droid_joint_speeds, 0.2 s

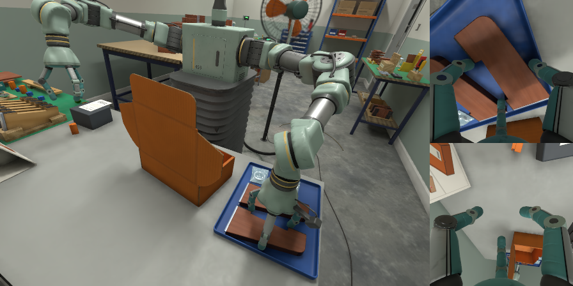R joints 111 47 -108 92 -101 87 53, 568 -258 198, 18 18 -97, -81 59 -4, 73, tips 0 -45 147, 38 22 147, -38 22 147. L joints 99 52 -124 68 -97 80 -8, 549 468 25, 0 0 -100, 100 6 0, 105, tips 0 61 147, 52 -31 147, -53 -30 147. Torso joints 258. Base. Camera 917 475 476, -75 -37 -55, -49 87 8

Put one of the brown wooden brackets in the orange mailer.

[0.00, 0.00, 0.00, 0.00, 0.00, 0.00, 0.00, 0.48, 0.000, 0.000, 0.000, 0.000, 0.000, 0.000, 0.000, 0.000, 0.000, -0.01, 0.00, 0.00, -0.02, 0.01, 0.00, -0.01, 0.26, 0.000, 0.000, 0.000, 0.000, 0.000, 0.000, 0.000, 0.000, 0.000, 0.000, 0.000, 0.000, 0.00]
